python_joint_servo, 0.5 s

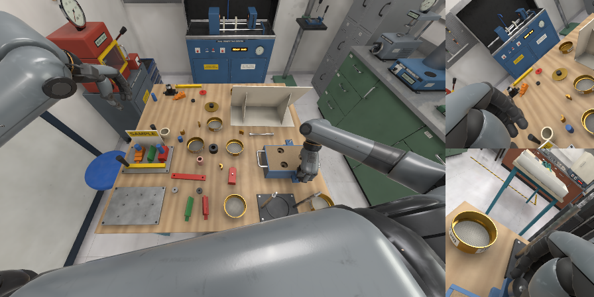R joints 1 74 -26 105 92 -98 -138, 318 -424 958, 1 1 -100, -93 36 0, 23, tips 17 27 124, 25 66 125, 6 67 125, -13 40 66. L joints 37 74 -22 129 67 -79 41, 547 216 1286, 1 0 -100, -97 26 -1, 26, tips 16 -25 124, 25 -68 124, 6 -68 125, -13 -40 67. Torso joints 846. Base. Head -11 57. Camera 120 -14 1588, 54 -11 -84, -20 -98 0
right.servo_j([0.021, 1.289, -0.455, 1.841, 1.612, -1.717, -2.414])
right.gripper.move(0.023)
right.move_thumb(0.017, 0.027, 0.124)
right.move_index(0.025, 0.066, 0.125)
right.move_middle(0.006, 0.067, 0.125)
right.move_ring(-0.013, 0.040, 0.066)
left.servo_j([0.654, 1.293, -0.378, 2.251, 1.161, -1.380, 0.723])
left.gripper.move(0.026)
left.move_thumb(0.016, -0.025, 0.124)
left.move_index(0.025, -0.068, 0.124)
left.move_middle(0.006, -0.068, 0.125)
left.move_ring(-0.013, -0.040, 0.067)
torso.move(0.846)
base.move(0.000, 0.000, 0.000)
head.move(-0.197, 0.990)

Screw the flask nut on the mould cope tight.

right.servo_j([-0.225, 1.341, -0.208, 1.805, 1.887, -1.395, -1.936])
right.gripper.move(0.006)
right.move_thumb(0.018, 0.042, 0.119)
right.move_index(0.025, 0.058, 0.122)
right.move_middle(0.006, 0.060, 0.122)
right.move_ring(-0.013, 0.040, 0.062)
left.servo_j([0.652, 1.295, -0.373, 2.249, 1.166, -1.378, 0.720])
left.move_thumb(0.017, -0.025, 0.124)
torso.move(0.845)
head.move(-0.195, 0.989)
